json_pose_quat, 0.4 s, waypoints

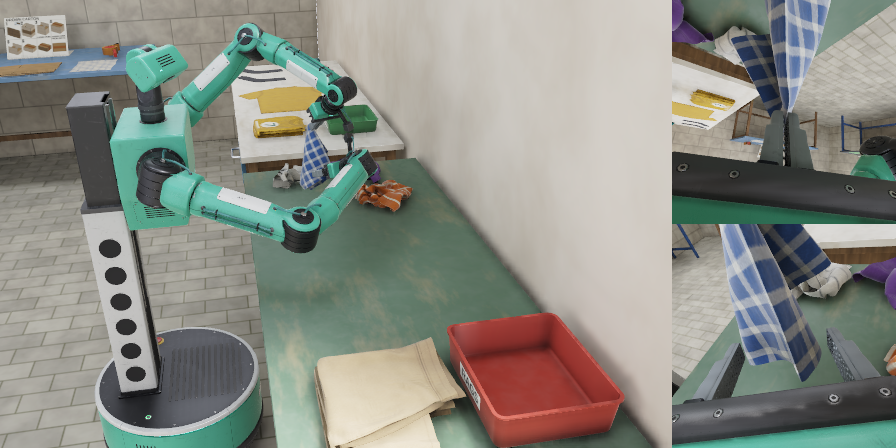R 576 63 171, -42 82 -38, 90 44 -3, 84. L 545 102 316, -34 63 -69, -90 -44 4, 3. Base. Camera 289 -1908 968, 14 88 -45, 98 -17 -3
{"right": {"position": [0.576, 0.063, 0.171], "rotation": [0.477, -0.449, -0.701, -0.283], "gripper": 0.084}, "left": {"position": [0.545, 0.102, 0.316], "rotation": [0.191, -0.777, 0.492, 0.343], "gripper": 0.003}, "base": [0.000, 0.000, 0.000]}

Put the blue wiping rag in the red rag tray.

{"right": {"position": [0.570, 0.075, 0.167]}, "left": {"rotation": [0.192, -0.777, 0.492, 0.343], "gripper": 0.002}}
